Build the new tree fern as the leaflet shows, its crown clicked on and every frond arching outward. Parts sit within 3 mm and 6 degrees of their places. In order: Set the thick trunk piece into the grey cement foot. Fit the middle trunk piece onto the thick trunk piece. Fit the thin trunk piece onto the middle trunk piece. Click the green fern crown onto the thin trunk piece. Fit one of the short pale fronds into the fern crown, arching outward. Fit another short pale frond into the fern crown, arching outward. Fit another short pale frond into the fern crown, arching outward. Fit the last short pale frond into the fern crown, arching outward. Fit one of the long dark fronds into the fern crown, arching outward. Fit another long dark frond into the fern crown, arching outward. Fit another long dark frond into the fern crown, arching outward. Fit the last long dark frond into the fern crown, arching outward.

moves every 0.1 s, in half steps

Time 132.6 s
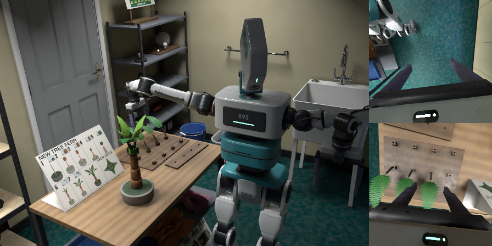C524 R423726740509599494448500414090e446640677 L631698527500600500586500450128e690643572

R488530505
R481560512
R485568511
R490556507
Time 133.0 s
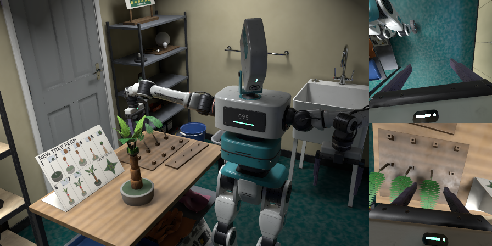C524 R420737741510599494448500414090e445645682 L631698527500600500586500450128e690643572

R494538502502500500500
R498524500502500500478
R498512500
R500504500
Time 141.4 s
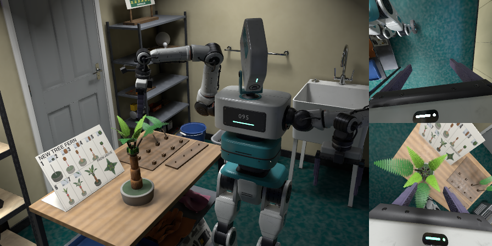C524 R440655631483598508499492600087e526593636 L631698527500600500586500450128e690643572

R407496595529488532500
R404502606535486531500e483502491
R406504610538484529500e479502492
R408504611542480529500e477504490
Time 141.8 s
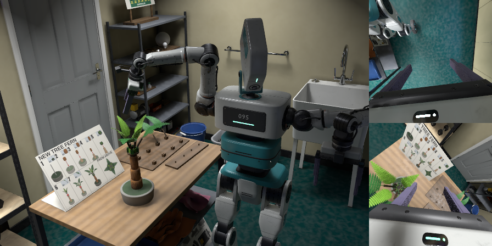C524 R419655654460587528493466594090e522593634 L631698527500600500586500450128e690643572

R413504615546476527500
R417506615548474522500
R421506614552470518500
R425508614555464514500
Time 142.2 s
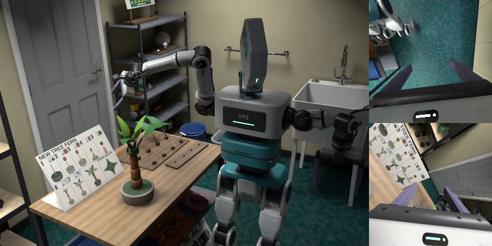C524 R401656679440566545482433572090e514594632 L631698527500600500586500450128e690643572

R428514612559458510500
R434520605562456503500
R445528593560454497500
R456536582556454492500
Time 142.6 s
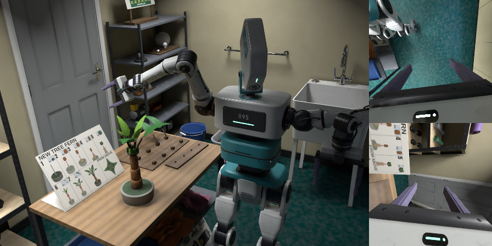C524 R387661700423544547465411528090e498598632 L631698527500600500586500450128e690643572

R466546575551452484500
R475556570548452478500
R485566567546452474500
R495574565542452469500
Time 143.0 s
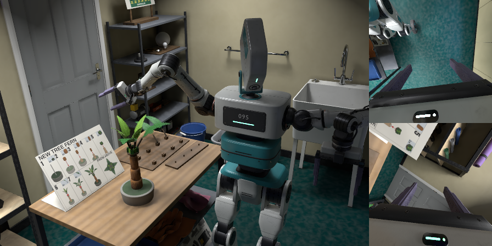C524 R382674716416544533448417479090e478603641 L631698527500600500586500450128e690643572

R509584562537452463500
R523590562533452457500
R537594565529454454500
R549596566522456450500
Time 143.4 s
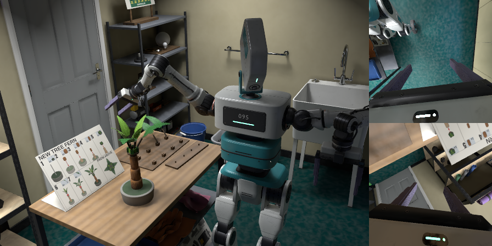C524 R388694730425565516441446440090e465608660 L631698527500600500586500450128e690643572

R563594565516460449500
R575590566514466447500
R587582565508470443500
R595574565504472442500
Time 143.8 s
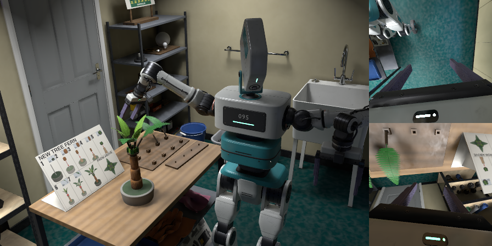C524 R405713745455589506443477421090e455620674 L631698527500600500586500450128e690643572

R605564564498478442500
R613554562493482440500
R617544557489488441500
R610536550488492445500
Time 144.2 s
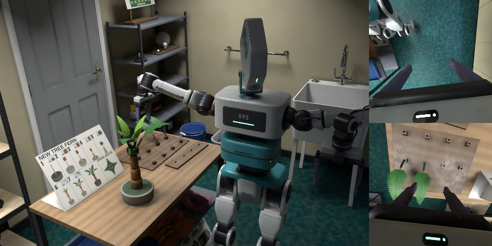C524 R430724758499600497448496415090e449637688 L631698527500600500586500450128e690643572

R571522531491496465500
R525508510
R504500500
hold
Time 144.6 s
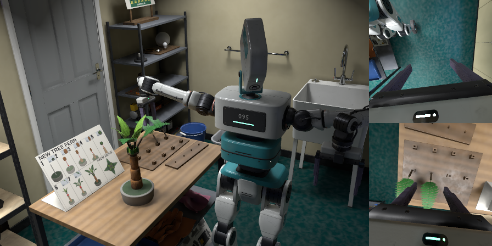C524 R436726761509599494449500414090e449643694 L631698527500600500586500450128e690643572

hold
hold
R486532505
R479562512
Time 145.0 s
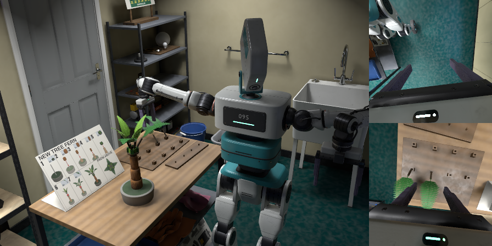C524 R434731762509599494449500414090e449645695 L631698527500600500586500450128e690643572

R483568511
R488556507500500500500
R494538502
R498524502502500500478
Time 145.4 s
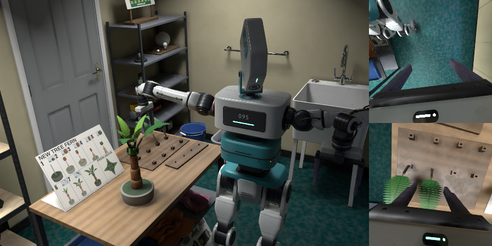C524 R432742763509599494449500414090e450651700 L631698527500600500586500450128e690643572

R498512502
R500506500
hold
hold
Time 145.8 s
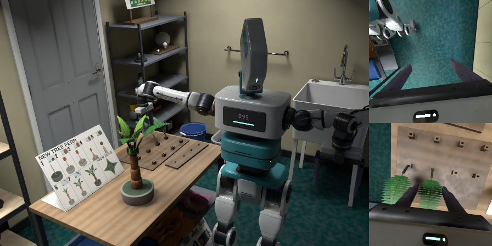C524 R432743763509599495449500414078e450652700 L631698527500600500586500450128e690643572

hold
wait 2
R498478500
R498456500
R500446494e499474488
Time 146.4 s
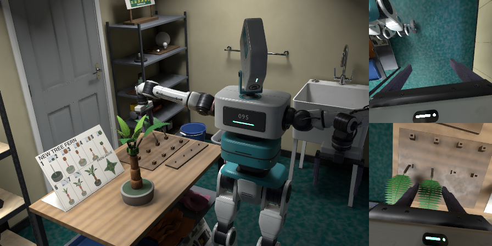C524 R432738763509599495449500414078e449650699 L631698527500600500586500450128e690643572

R499446484
R499458466
R501474456
R500490468
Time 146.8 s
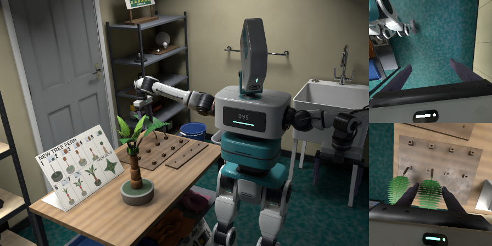C524 R432729757509599495448501414078e449642691 L631698527500600500586500450128e690643572

R499498488
hold
R500500500498500500500
hold
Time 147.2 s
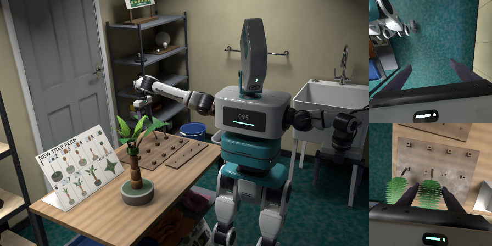C524 R432729755509599494449500414078e448641690 L631698527500600500586500450128e690643572

R500500500
hold
hold
R497482486
R496460470500498500500
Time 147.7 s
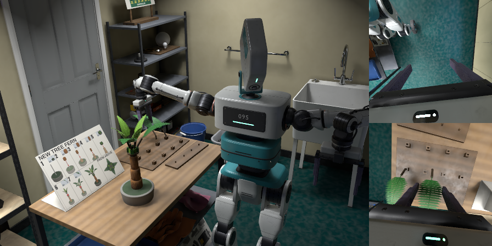C524 R431726753509599494449500414078e448640689 L631697527500600500586500450128e690643572

R489436441502492500500
R485420415500490500500
R483414403500490500500e515438409
R482414399500488500500e523442408
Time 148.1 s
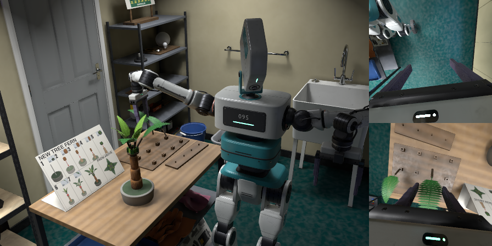C524 R428709735508600496455501411078e450628672 L631698527500600500586500450128e690643572

R482416397498488500500
R482418397498488498500
R482420395498488498500
R482420393498488500500e538470423
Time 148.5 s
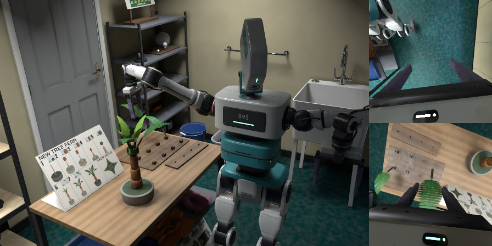C524 R424691712508600497464501407078e457620652 L631698527500600500586500450128e690643572

R482420393500488500500e543472431
R482422393500488500500
R480424393498488500500
R480426393498488500500
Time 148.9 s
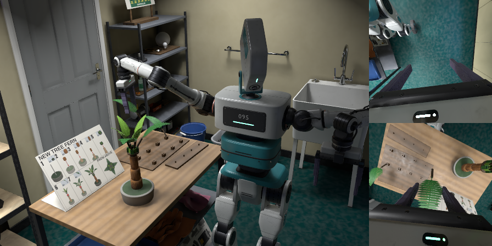C524 R420674688508600499473501404078e466616637 L631698527500600500586500450128e690643572

R480428391498488500500e537486461
R479428389498488502500e534486469
R479430389498488502500e528490478
R479434387498488500500e529480492
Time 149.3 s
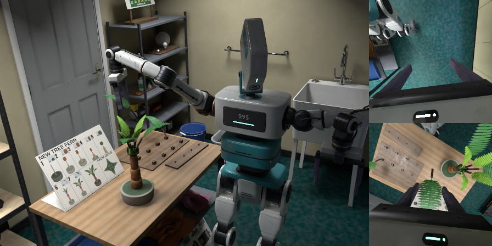C524 R416658664507600500482501402077e473613629 L631698527500600500586500450128e690643572

R477438385498486500500e522478502
R479442387498486502500e515482511
R479452387498488502500e503488518
R477462389498488502500e492486531
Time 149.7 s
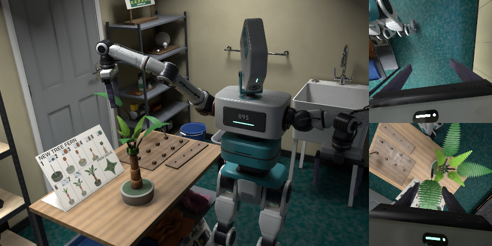C524 R412646638507600501492502400077e476610631 L631698527500600500586500450128e690643572

R481480403498488502500e486492531
R484498423496490502500e483502519
R488520447e492506501
R490540469498498500500
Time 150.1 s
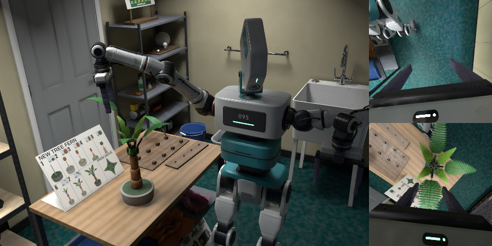C524 R410648623506600501498501400077e474610634 L631698527500600500586500450128e690643572

R495574484498498500500
R498604494e536504451
R500602500e529508458
R500582502e518512469
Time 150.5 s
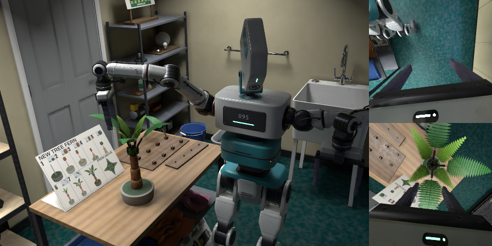C524 R409668622506600500498500400077e479612626 L631698527500600500586500450128e690643572

R500548502e509508483
hold
hold
hold
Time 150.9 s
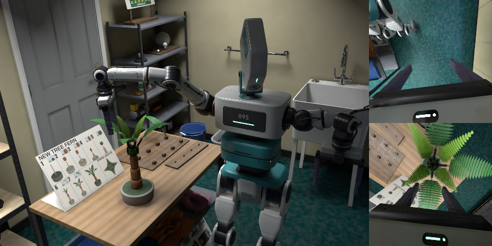C524 R409672622506600500499500400077e480613623 L631698527500600500586500450128e690643572

R498502500
R498506500
R498512500
R500516500
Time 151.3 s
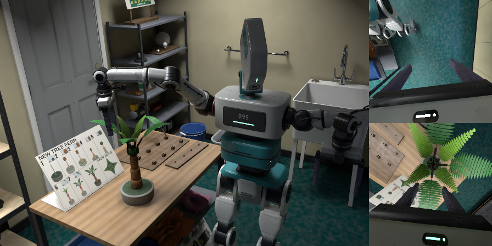C524 R409674622506600500498500400077e480613623 L631698527500600500586500450128e690643572

R500520500
R500522500
R500522500
R500518500
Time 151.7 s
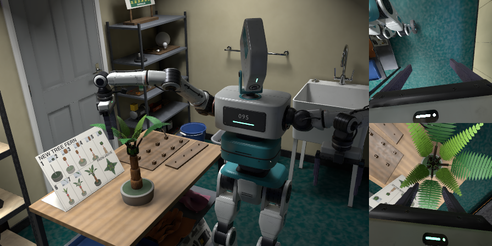C524 R409679622506600500499500400077e480614622 L631698527500600500586500450128e690643572

R500510500
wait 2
R500500500500500500510
R500500500500500500509
hold
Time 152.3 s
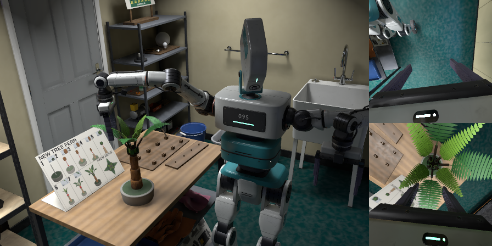C524 R409680622506600500499500400084e480615621 L631698527500600500586500450128e690643572

hold
hold
hold
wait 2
R500456500
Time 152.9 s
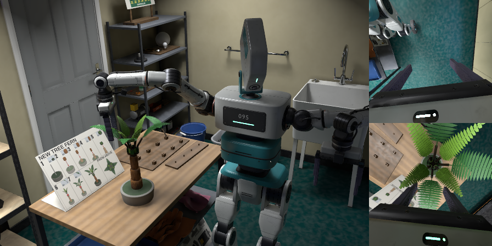C524 R409679622506600500499500400086e480615621 L631698527500600500586500450128e690643572

R500412500e494480529
R500398500e489478539
R500408502e483484537
R500444502
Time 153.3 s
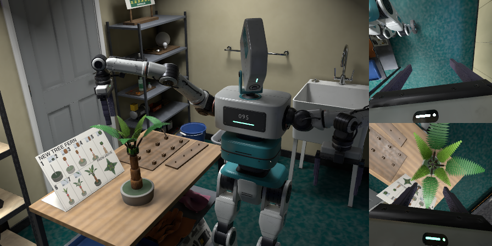C524 R409658623505600500499500400086e478611628 L631698527500600500586500450128e690643572

R500482500
hold
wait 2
R500500500
B496500495
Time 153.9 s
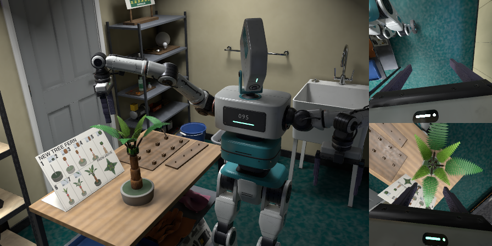C524 R409657622506600500499500400086e477611629 L631698527500600500586500450128e690643572

B484500480
B469501463
R503498512 L500496506 B459502451
B458502449
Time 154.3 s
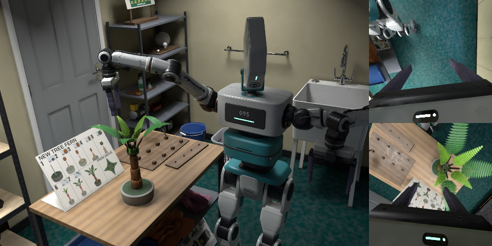C524 R413658649506600500489500401086e482611649 L625698532500600500581500441128e688643571

R500498500 B465501458
R497500492502500500500 B479501475
hold
R497502490
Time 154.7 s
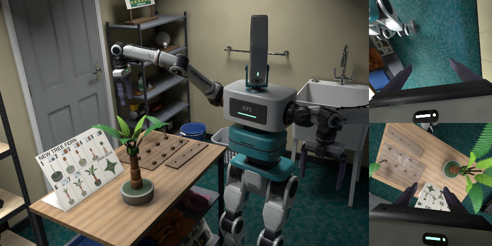C524 R420657673506600499480500402086e488611666 L621697538500600500576500434128e687643570

L500502496
hold
hold
hold
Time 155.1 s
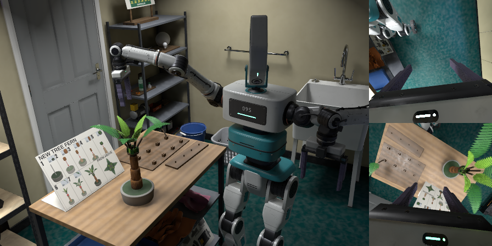C524 R420657671506600500480501402086e488611665 L621697537500600500576500435128e687643570

hold
hold
hold
R500498502500500500503
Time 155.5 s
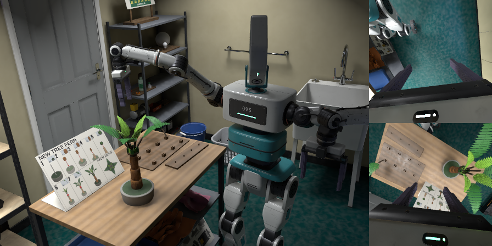C524 R420657671506600500480501402086e488611665 L621698537500600500576500435128e687643570

R502498506
R506502522500502500500
R511510541500504500500
R520528573500506498500
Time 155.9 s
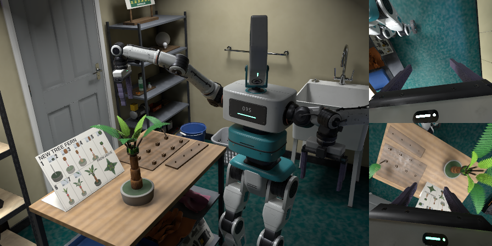C524 R421658676506600499479501402089e489610665 L621698537500600500576500435128e687643570

R528546598500510498500e515482511
R531556610500510498500e511482517
R531560610500510498500e502488522
R531562610500510500500e490500521
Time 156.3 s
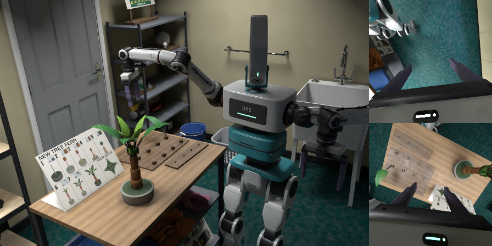C524 R427670699507600498472500404089e490606669 L621698537500600500576500435128e687643570

R530562608502510500500e477512518
R530562608502510498500
R528564608502508498500
R528564608502508498500e472510552
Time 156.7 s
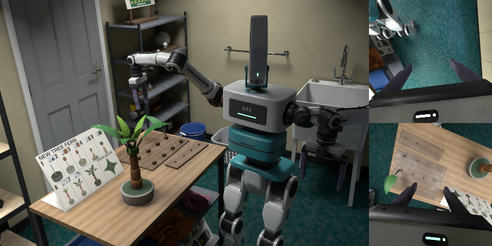C524 R433684723508600497465500406089e485609676 L621698537500600500576500435128e687643570

R530564606500510498500e473510562
R530566604500510500500e471516566
R528568604502510500500e471522570
R528568604502510500500e474528576
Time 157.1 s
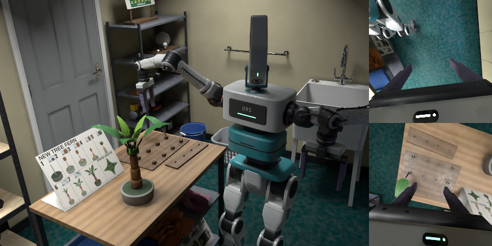C524 R440699746509600496458500409089e478612692 L621698537500600500576500435128e687643570

R528568604502510500500e474534582
R528570602500510500500e470550575
R526572600500508500500e470562575
R526574598502508498500e482560580
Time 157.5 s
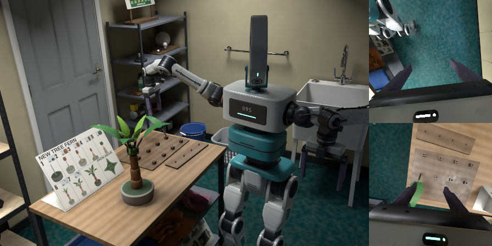C524 R446714769509599494452499412089e472623709 L621698537500600500576500435128e687643570

R523572589502508500500
R514552557
R504526526
R498508506
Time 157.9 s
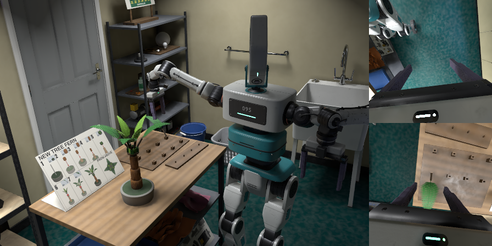C524 R449726783509599494449500414089e471632722 L621697537500600500576500435128e687643570

hold
R500500500
R500500500500502500500
hold
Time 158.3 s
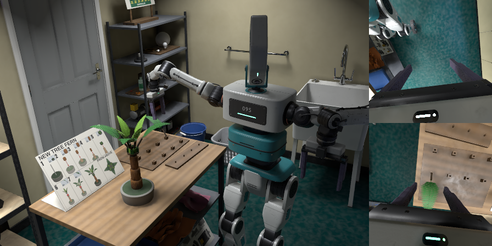C524 R449726783509599495448500415089e470632722 L621698537500600500576500435128e687643570

hold
R488530505
R479560510
R481568512
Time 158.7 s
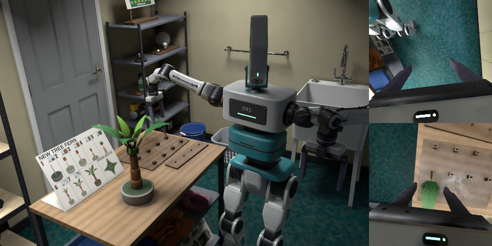C524 R446735784509599494448500415089e470637724 L621698537500600500576500435128e687643570

R487556507
R494538502
R498524500500500502478e503508514
R498514500
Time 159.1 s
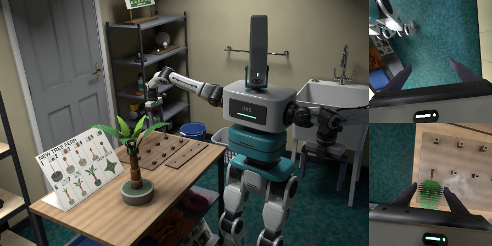C524 R445743784509599494448500415089e469642728 L621698537500600500576500435128e687643570

R498506500
hold
hold
hold
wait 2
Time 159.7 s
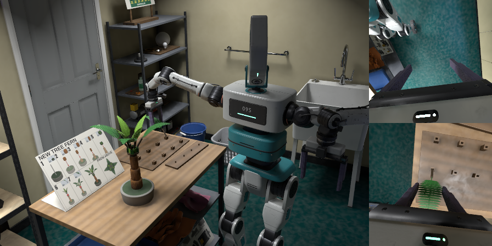C524 R445743785509599494448500415078e470642728 L621698537500600500576500435128e687643570

R500478500
R500456500
R498446494
R497448484
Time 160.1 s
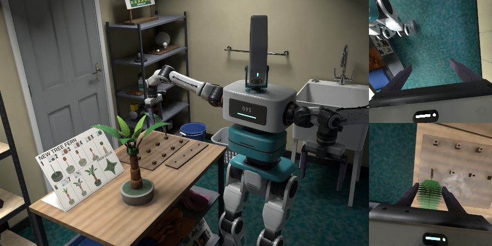C524 R445735784509599494448500415078e470638726 L621698537500600500576500435128e687643570

R495462466
R496476454e499466464
R498488468
hold
